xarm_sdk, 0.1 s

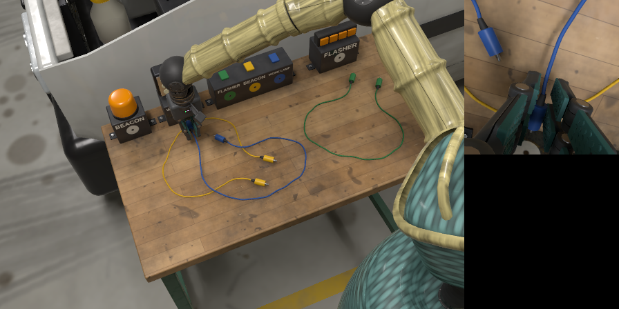R 825 17 54, 5 -2 -100, 27 96 0, 15. Base. Camera 13 358 1148, 50 -28 -82, -60 -80 -9
arm.set_servo_cartesian([824.9, 16.6, 54.0, -179.7, 2.8, 164.1])
arm.set_gripper_position(115)
base.move(0.0, 0.0, 0.0)

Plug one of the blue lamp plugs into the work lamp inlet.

arm.set_servo_cartesian([827.1, 15.9, 53.7, -179.7, 2.8, 164.1])
arm.set_gripper_position(0)
